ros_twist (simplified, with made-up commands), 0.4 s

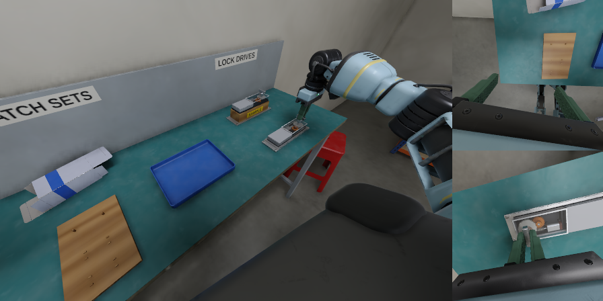R 549 -582 70, 1 0 -100, -19 98 0, 11. L 403 338 274, 0 0 -100, 0 -100 0, 110. Base. Head -28 46. Camera 205 -38 430, 62 -32 -72, -46 -89 0

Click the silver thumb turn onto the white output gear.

right_twist: {linear: {x: 0.000, y: 0.000, z: -0.033}, angular: {x: 0.00, y: 0.00, z: 0.00}}
right_gripper: {position: 0.000}
left_twist: {linear: {x: 0.000, y: 0.000, z: 0.000}, angular: {x: 0.00, y: 0.00, z: 0.00}}
left_gripper: {position: 0.110}
cmd_vel: {linear: {x: 0.000, y: 0.000}, angular: {z: 0.000}}
head: {pan: 0.00, tilt: 0.00}
